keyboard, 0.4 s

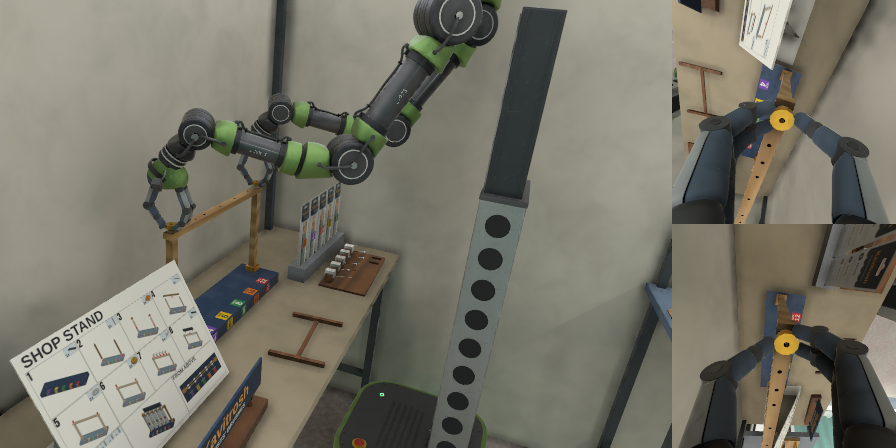R -200 459 1507, 4 100 0, 99 -4 -9, 18, tips 0 -17 145, 12 17 146, -12 18 146. L -339 457 1103, 4 100 -1, -100 4 9, 20, tips 0 19 145, 12 -18 146, -12 -18 146. Base. Camera 794, 4 36 93, 99 -10 0

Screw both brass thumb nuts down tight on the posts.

R> d1 w2 e39 x15 middle 0 -1 0 L> w2 e39 x18 thumb 0 -5 -2 index 0 6 -2 middle 0 6 -2
